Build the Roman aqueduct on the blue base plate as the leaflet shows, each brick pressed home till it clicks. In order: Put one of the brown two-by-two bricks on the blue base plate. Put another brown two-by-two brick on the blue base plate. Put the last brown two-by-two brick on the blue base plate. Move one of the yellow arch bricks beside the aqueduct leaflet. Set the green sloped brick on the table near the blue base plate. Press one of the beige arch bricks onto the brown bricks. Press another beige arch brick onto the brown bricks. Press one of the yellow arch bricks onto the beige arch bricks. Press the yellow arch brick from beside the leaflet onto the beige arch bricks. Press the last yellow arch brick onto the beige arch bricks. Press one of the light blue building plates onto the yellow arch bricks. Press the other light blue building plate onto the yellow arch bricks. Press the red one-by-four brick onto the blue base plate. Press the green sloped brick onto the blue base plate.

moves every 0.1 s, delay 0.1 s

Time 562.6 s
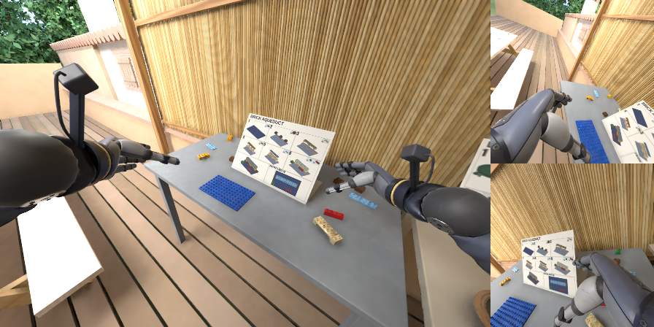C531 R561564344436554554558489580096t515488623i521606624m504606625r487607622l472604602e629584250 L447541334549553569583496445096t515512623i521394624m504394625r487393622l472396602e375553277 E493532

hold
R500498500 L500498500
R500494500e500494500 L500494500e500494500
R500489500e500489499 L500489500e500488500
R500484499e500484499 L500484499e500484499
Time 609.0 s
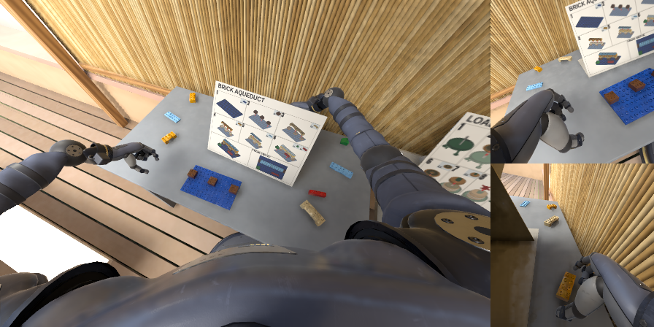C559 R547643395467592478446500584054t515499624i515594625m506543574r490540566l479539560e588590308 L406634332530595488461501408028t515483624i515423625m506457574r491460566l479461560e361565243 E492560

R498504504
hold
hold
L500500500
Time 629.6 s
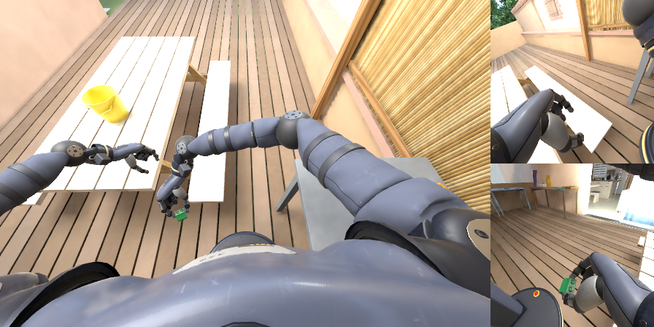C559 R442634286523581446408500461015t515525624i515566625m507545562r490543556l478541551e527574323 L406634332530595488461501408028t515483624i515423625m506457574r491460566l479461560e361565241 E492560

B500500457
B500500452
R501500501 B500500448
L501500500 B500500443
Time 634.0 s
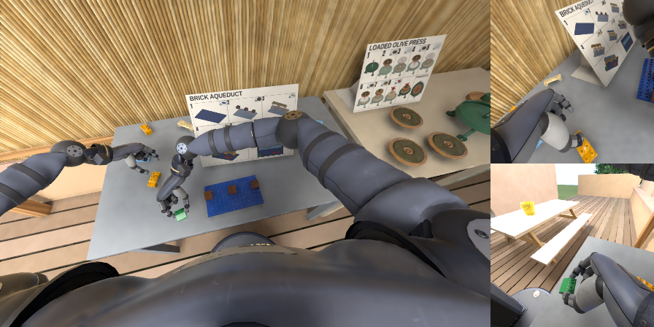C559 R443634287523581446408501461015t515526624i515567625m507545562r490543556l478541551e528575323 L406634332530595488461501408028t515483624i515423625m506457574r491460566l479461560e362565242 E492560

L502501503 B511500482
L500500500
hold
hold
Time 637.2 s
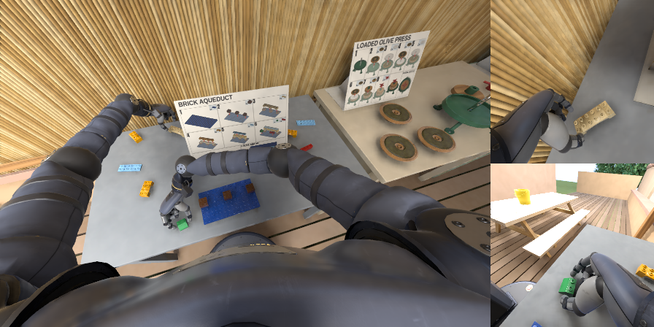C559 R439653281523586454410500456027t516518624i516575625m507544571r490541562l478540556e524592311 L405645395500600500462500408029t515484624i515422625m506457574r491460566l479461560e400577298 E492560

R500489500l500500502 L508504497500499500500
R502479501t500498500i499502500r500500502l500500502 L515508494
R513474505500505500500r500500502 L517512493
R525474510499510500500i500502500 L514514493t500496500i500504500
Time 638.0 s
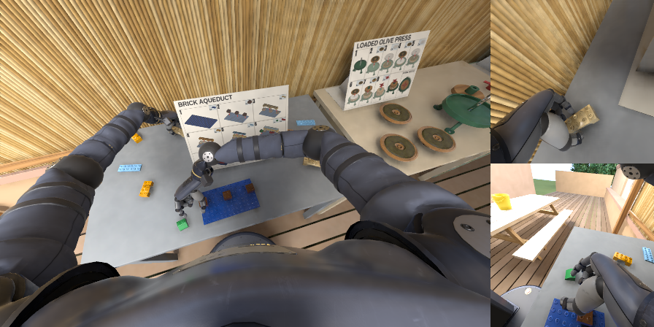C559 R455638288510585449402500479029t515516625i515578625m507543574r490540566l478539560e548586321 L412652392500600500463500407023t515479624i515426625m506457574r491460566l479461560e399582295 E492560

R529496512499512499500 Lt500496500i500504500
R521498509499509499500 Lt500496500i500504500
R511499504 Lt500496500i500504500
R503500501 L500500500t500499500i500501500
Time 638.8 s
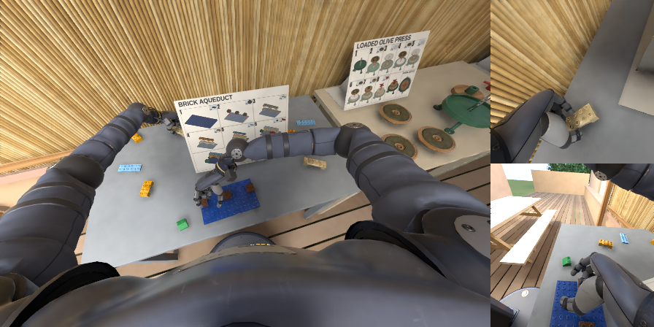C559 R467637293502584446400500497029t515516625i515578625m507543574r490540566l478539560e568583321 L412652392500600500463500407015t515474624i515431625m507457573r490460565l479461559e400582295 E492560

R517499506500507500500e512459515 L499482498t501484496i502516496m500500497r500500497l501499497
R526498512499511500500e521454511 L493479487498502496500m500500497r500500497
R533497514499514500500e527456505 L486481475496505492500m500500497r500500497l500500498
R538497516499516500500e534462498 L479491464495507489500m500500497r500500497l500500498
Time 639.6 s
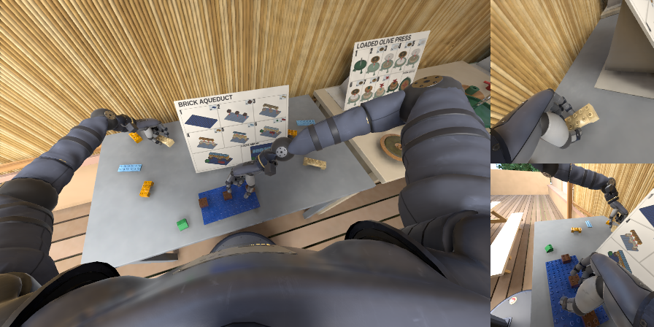C559 R493635304480583449407500536029t515516625i515578625m507543574r490540566l478539560e590553322 L403645368520597489452500412014t515473624i516432625m507456565r491460558l479460552e382580279 E492560

R544499517499518500500e537485475 L514496447499496500500t502484496m500499498r499499499l500499499
R543499517499517500500e537490471 L523494449501494503500
R543500516499517500500e537494467 L530493453502492505500
R543500517499518501500e535498463 L535492456502490506500m500499500r500499499
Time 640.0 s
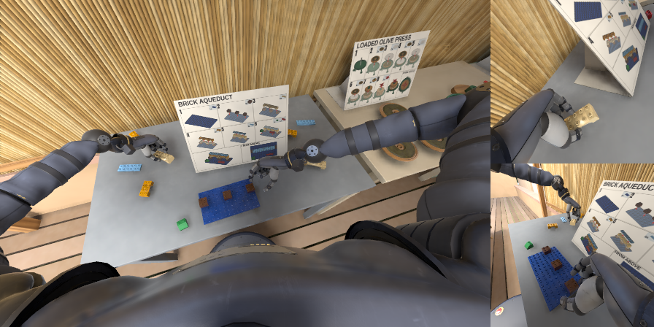C559 R510634312467583454418500558029t515516625i515578625m507543574r490540566l478539560e608546310 L408643348519598491457500410014t515473624i516432625m507456563r490459557l478459551e368575258 E492560

R543500517499518501500e533500460 L539491458502489505500
R543501517499518500500e529503458 L542492462501487505500
R542502516499518500500e525505458 L543493465501485505500
R542502517499518501500e520504461 L544493469501484504500
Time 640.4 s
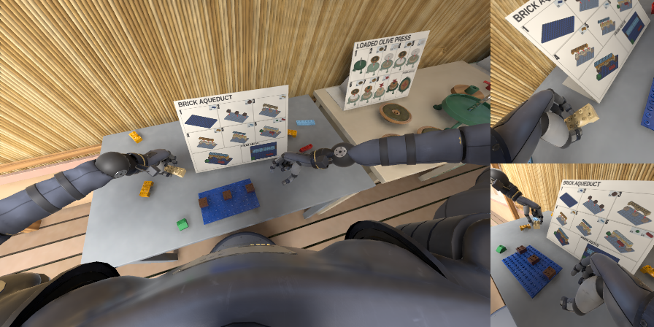C559 R531634321453581466441500581029t515516625i515578625m507543574r490540566l478539560e623547292 L427639328510599497476499403015t515473624i516432625m507455563r490458556l478458551e364571247 E492560

R542503517500518501500e517504461 L546494472501483503500
R542503517500517501500 L548495474500482504500
R543503516499517501500 L549496475500482504500
R543504516499518500500 L549497476499482503500
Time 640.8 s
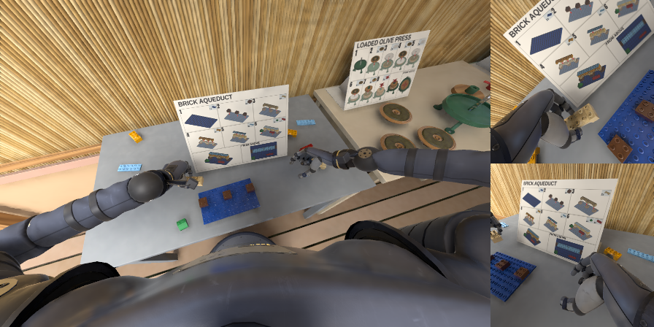C559 R550635328444580479465500594029t515516625i515578625m507543574r490540566l478539560e631549275 L447636315505600500503500400015t515473624i516432625m507455563r490458556l478458551e371586250 E492560

R541504516500518500500 L547500477499482503500
R533503513500515501500 L535504482499487503500
R526503510500511501500 L522507488499492503500
R521503509501510500500 L516509492499494502500
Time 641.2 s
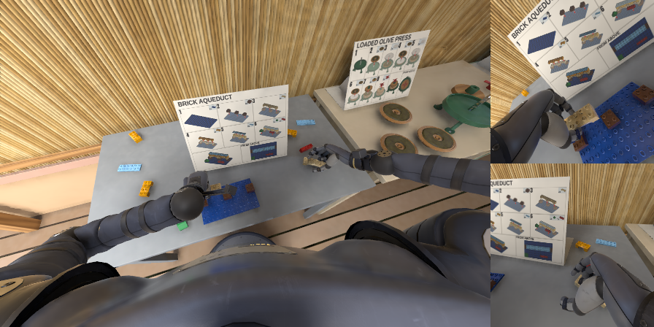C559 R564636335440580492487501599029t515516625i515578625m507543574r490540566l478539560e633548265 L463636307502600501524500403015t515473624i516432625m507455563r490458556l478458551e392607259 E492560

R519503508501509500500 L513509494499496501500
R517504506501508501500 L507508497
R515504506501508501500e500499499 L502508499e501501497
R513504505500507501500e499494504 L500506500e498494495
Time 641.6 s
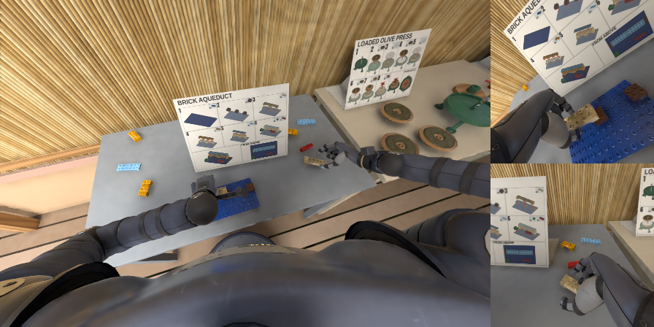C559 R573636338439579500501500600029t515516625i515578625m507543574r490540566l478539560e634548262 L469639304500600500530500405015t515473624i516432625m507455563r490458556l478458551e401612260 E492560

R513501506501507501500e500495502 L499506500
R516506506501509500500e500500499 L499507499
R517507506501510500500 L500503500
R516509505501510500500
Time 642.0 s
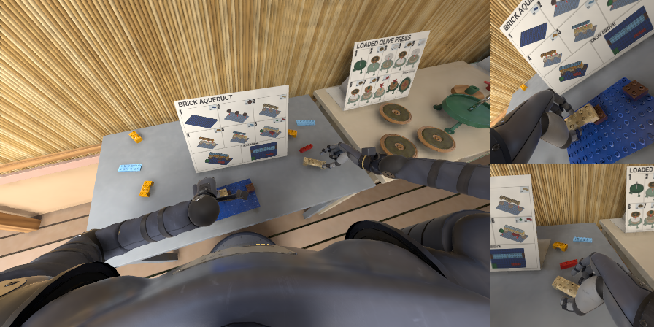C559 R579639341439579506511501599029t515516625i515578625m507543574r490540566l478539560e634548263 L469643304500600500530500405015t515473624i516432625m507455563r490458556l478458551e400612258 E492560

R513510505501510500500
R508510503500508500500
R503511500500506500500
R501509500500504499500
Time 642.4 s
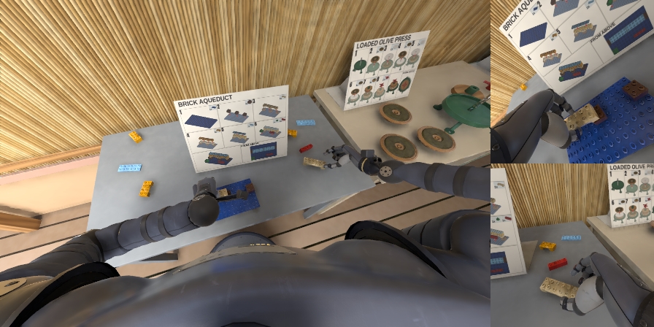C559 R583644343440578515524500597029t515516625i515578625m507543574r490540566l478539560e633549265 L469643304500600500530500405015t515473624i516432625m507455563r490458556l478458551e400612258 E492560

R501504500
hold
hold
hold
hold
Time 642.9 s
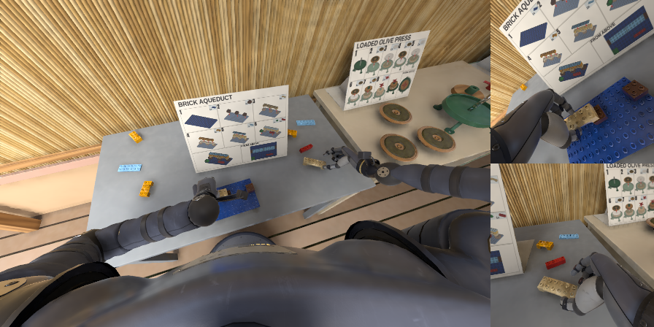C559 R584645343441579516526500597029t515516625i515578625m507543574r490540566l478539560e633549266 L469643304500600500530500405015t515473624i516432625m507455563r490458556l478458551e400612258 E492560

hold
hold
R499500500
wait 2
L499502500500499500500
L498504499
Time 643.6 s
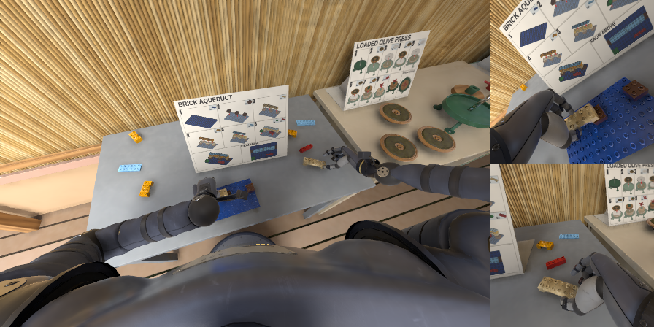C559 R583645343441579516526500597029t515516625i515578625m507543574r490540566l478539560e633549267 L469643304500600500530500405015t515473624i516432625m507455563r490458556l478458551e400612258 E492560

L498505499
L499504500
L500502500
hold
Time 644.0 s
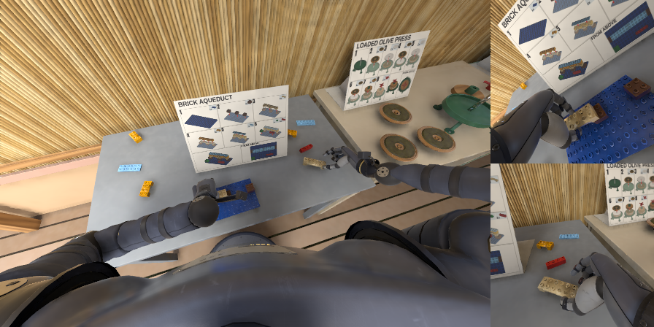C559 R583645343441579516526500597029t515516625i515578625m507543574r490540566l478539560e633549267 L468645304500600500531500405015t515473624i516432625m507455563r490458556l478458551e399612257 E492560

hold
hold
L500500499500499499500
L500501499
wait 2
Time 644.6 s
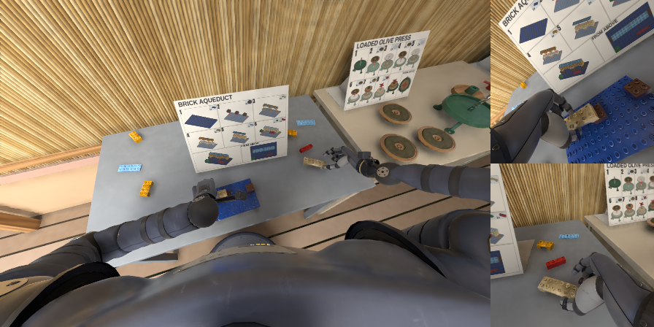C559 R583645343441579516526500597029t515516625i515578625m507543574r490540566l478539560e633549267 L468645303501600500532500405015t515473624i515432625m507455563r490458556l478458551e399612256 E492560

R491503503 L500503499
R483508505 L500504499
R482513505e493508521
R486515504t500505500i500496500e494511516 Lt502488497i501512497r500499499
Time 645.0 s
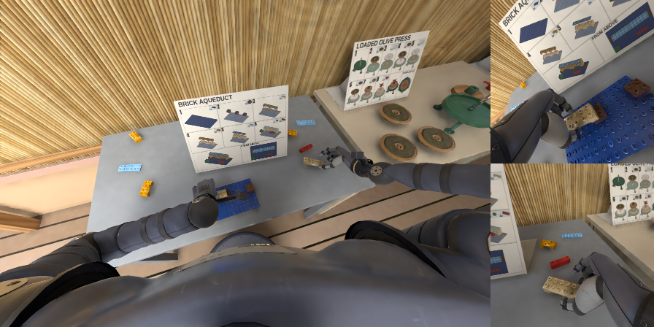C559 R579648344441579516526500597029t515516625i515578625m507543574r490540566l478539560e632550271 L468646304501600500532500405015t515473624i515432625m507455563r490458556l478458551e399612256 E492560

R492512502t500506500i500495500 L500502499t500496499i500504499r500499500
R498507501i500495500 L500500499t500501500i500499500r500501500
Rt500505500i500495500 Lt500502500i501498500r500501500
Rt500505500i500495500 L499500500t500504500i500497500
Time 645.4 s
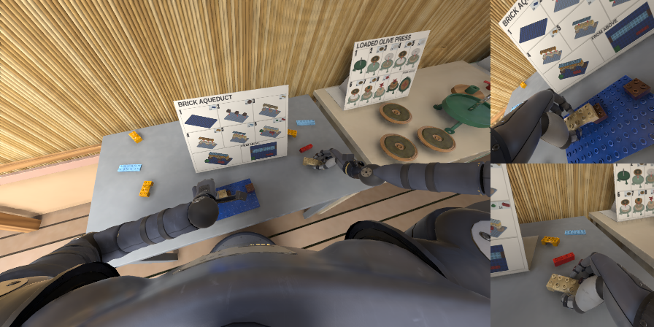C559 R576652345441579516526500597021t515522625i515573626m507543574r490540566l478539560e630553276 L468645303501600500532500405017t515474624i515430625m507455563r490458556l478458551e399612256 E492560

Rt500505500i500495500 Lt500504500i500497500
Rt500505500i500495500 L500498500t500505500i500496500m500501505r500501502l500501501
Rt500504499i500496499 L500489500i500498500m500502507r500501506l501502505
Rt501510497i501490497m500500498r500501498l501501498 L501481498m500502507r500501505l500501504
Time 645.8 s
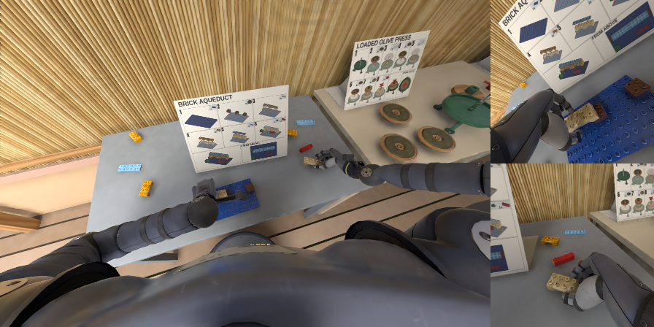C559 R576652345441579516526500597016t515525625i515569626m507543574r490540566l478539560e630553276 L468645303501600500532500405022t515478624i515427625m507455564r490459557l478459551e399612256 E492560

Rt501516495i502484495m500500497r500500497 L504486489m500500506l500501503
Rt501517495i502483495m500500497l501501497 L507495480r500500502l500500502
Rt501517495m500500497r500500497 L506504484m500500503r500500502e504503496
Rm500500497r500500497l500500498 L502510494r500500502l500500502
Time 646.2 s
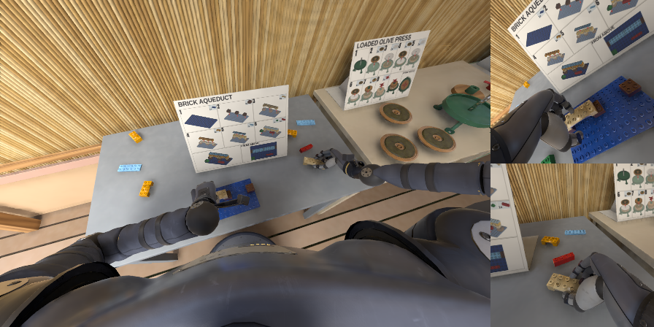C559 R576652345441579516526500597014t515527624i515568625m507543572r490540563l479540557e630553276 L469640298501600500532500405024t515480624i515426625m507456573r490460562l478460556e401614256 E492560

Rm500500497r500500497l500500498 L500514500r500500502
Rm500500497r500500497l500500498 L500515501r500500502l500500502
L500513499r500500502
Rm500500497r500501497l500501498 Ll501500501
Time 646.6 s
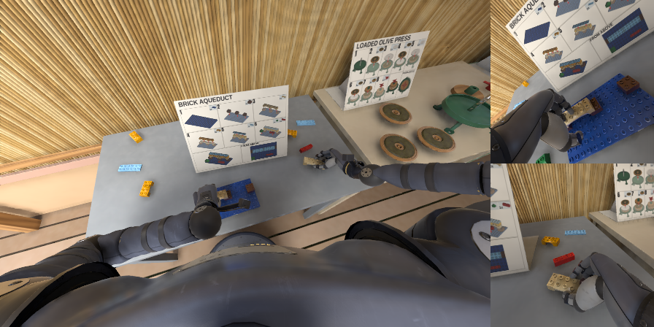C559 R576652345441579516526500597014t515527624i515568625m507544568r491540560l479540555e630553277 L470643298501600502532501405023t515480624i515428624m507457574r490460565l478460558e401614255 E492560

Li500497502l501501501
Rm500500497l500501498
Rm500501498r499501499l500501498 Li501496502
hold
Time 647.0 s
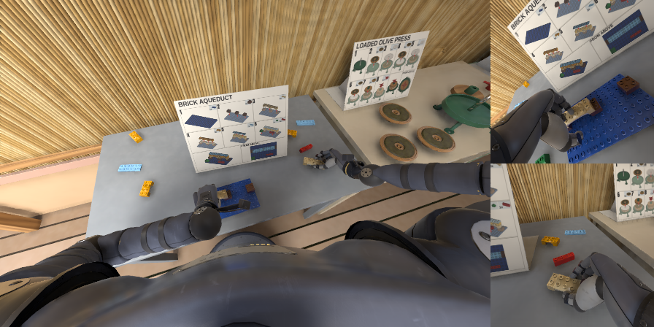C559 R576652345441579516526500597014t515527624i515568625m507544564r491541557l478541552e630553277 L470643298501600503532503405023t515480624i514428625m507457574r490460566l479461560e401614255 E492560

Li501495502
R500501502m500501499r500501499 Li501495502
hold
Li501494502
hold
Li501493501
R499495501 L499508499i501493501
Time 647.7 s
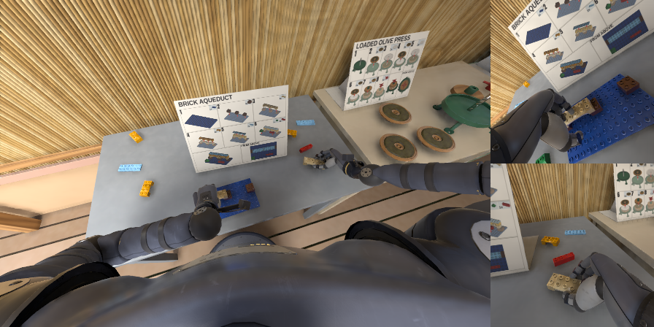C559 R576652346441579516526500597015t515527624i515568625m507545563r490542556l478542551e630553277 L470643298501600503532503405023t515480624i515428626m507457574r490460566l479461560e401614255 E492560

R499487502500498500500 L499500499i501492501
R496478500500495500500 L498490501497500500500i501493501
R490470497500493500500 L497478504e502497511
R478471492500491500500 L488475509499499499500t500509500i500493499e493492511
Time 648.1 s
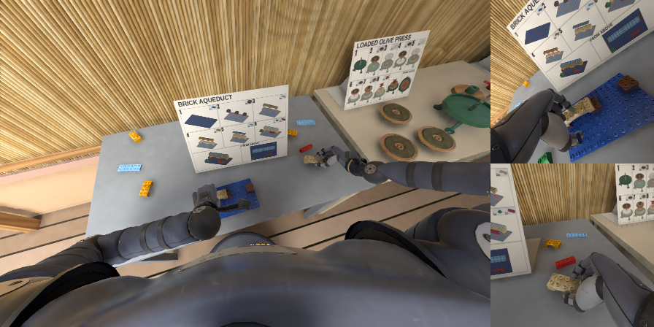C559 R575648345441579515524500597015t515527624i515568625m507545563r490542556l478542551e631551272 L470642297501600501532501405026t515480624i516422626m507457574r490460566l479461560e401614255 E492560

R463481486500490500500 L474481519501497497500t500517500i499488499e478485502
R454490483500491500500 L463491527501496496500t500518500i499487499e466479493
R451495482500491500500e496504515 L458497531501495495500t500512500e462474489
R452497481500491500500e494506520 L457500532502495495500i500497500e463472486
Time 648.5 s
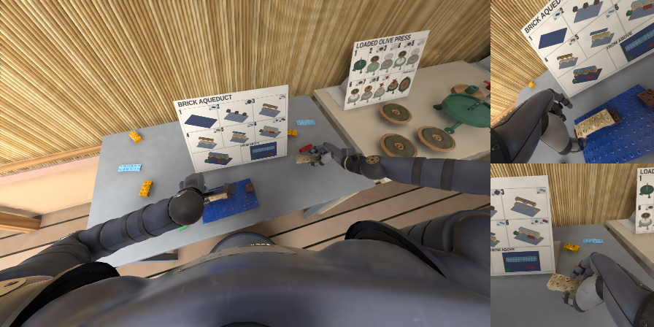C559 R561638339439579506509500600015t515527624i515568625m507545563r490542556l478542551e632549271 L460633305504600502536500407047t515495624i515409626m507457574r490460566l479461560e393608256 E492560

R453498480500492501500 L458502532503495495500e467473485
R453497482500492501500 L458503532503495495500e472474486
R452498482499492500500 L457503532503495495500e477475487
R451498482500491500500 L456502532503495495500
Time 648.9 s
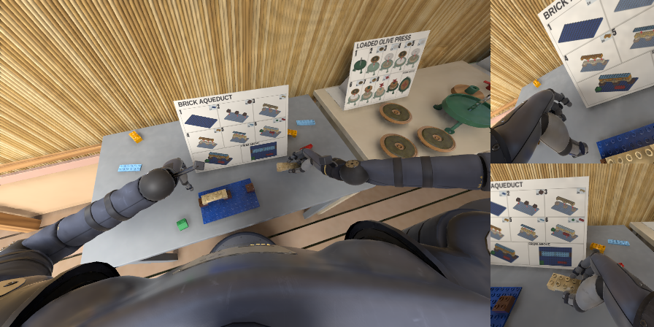C559 R542637332438579499498500600015t515527624i515568625m507545563r490542556l478542551e628551281 L443633318511599505542500409054t515500624i515406626m507457574r490460566l479461560e378596251 E492560

R452498481500491500500 L457503531503495495500
R453498481500492500500 L458503531503495496500
R453498481500492500500 L457502531503494496500
R452498481500492500500 L457502532503494496500
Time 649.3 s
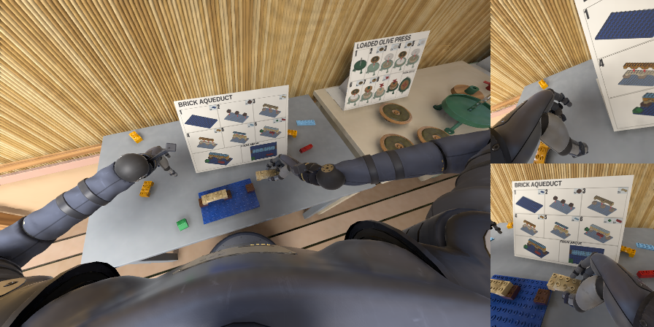C559 R521636323439579491485500599015t515527624i515568625m507545563r490542556l478542551e618555298 L425635332518598510549500413054t515500624i515406626m507457574r490460566l479461560e371587247 E492560

R452500482500492500500e458508540 L457503532503495496500
R458505484500493500500e455506537 L457503531504495496500
R468513488500494500500 L457503531504495495500
R480517492 L458503531503495496500
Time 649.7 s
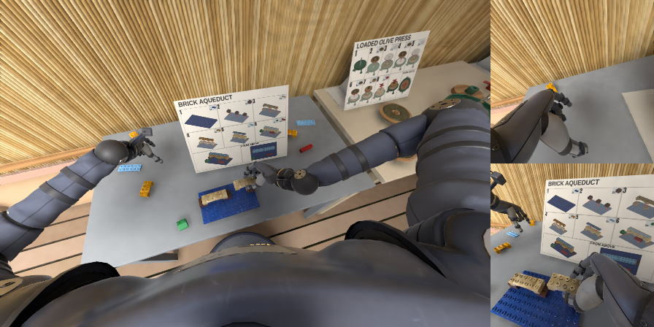C559 R499636314441579483473500596015t515527624i515568625m507545563r490542556l478542551e600559315 L406636347523596515556500417054t515500624i515406626m507457574r490460566l479461560e370584247 E492560

R493516497 L459501532503495496500e503499515
R500512499t500516495i503483495r500501500 L460502532504495496500e504499517
R501506500 L459503531504495497500
L458504531504495497500
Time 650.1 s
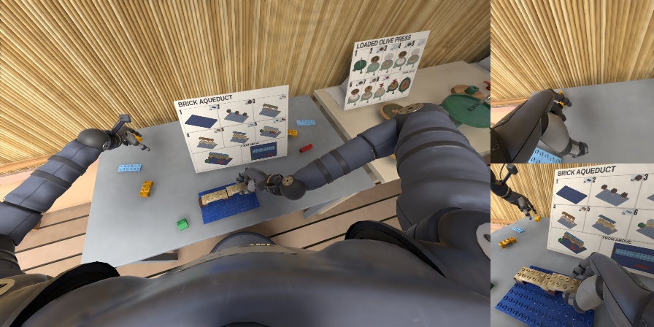C559 R492643312442579481469500595015t515527624i515568625m507545563r490543556l478542551e594565318 L384637363530593523562499422054t515500624i515406626m507457574r490460566l479461560e371584254 E492560

L458505531504494496500
L462508529504494496500
L470512524504494496500
L480515515504494497500
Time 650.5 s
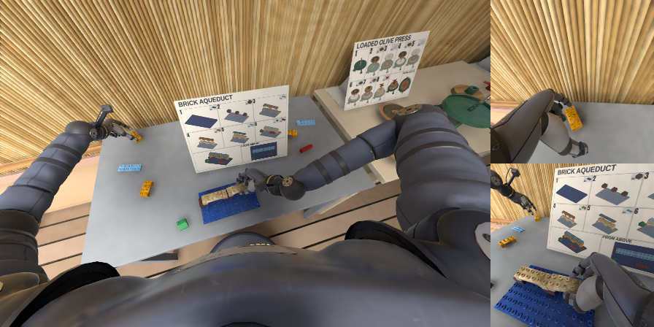C559 R492644312442579481469500595015t513527624i515568625m507545563r490543556l478542551e594566317 L368638376533590530568499427054t515500624i515406626m507457574r490460566l479461560e376585265 E492560

L491517506504495498500
L499513501502497499500
Rt502517496 L501507500501499499500
hold
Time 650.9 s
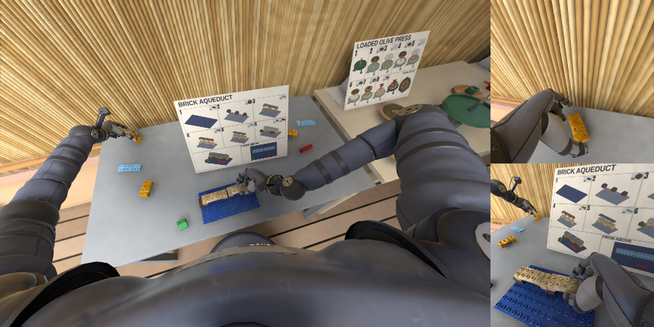C559 R492644312442579481469500595015t513527624i515568625m507545563r490543556l478542551e594565317 L360645381535586537573500432054t515500624i515406626m507457574r490460566l479461560e380587270 E492560

L501500500
hold
hold
hold
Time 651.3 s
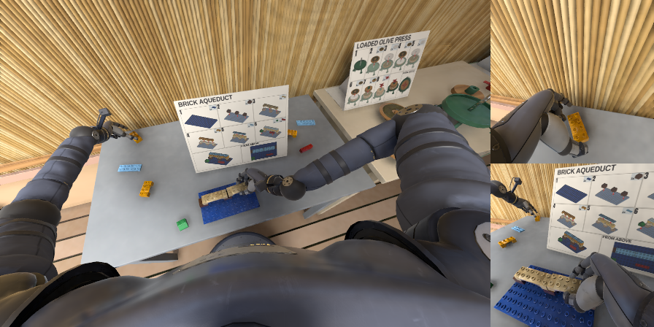C559 R492644312442579481469500595015t513527624i515568625m507545563r490543556l478542551e594565317 L360645381535586538574500432054t515500624i515406626m507457574r490460566l479461560e381588270 E492560

R500500499
Rt503517495
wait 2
R499502499500502500500
R498504499500504500500
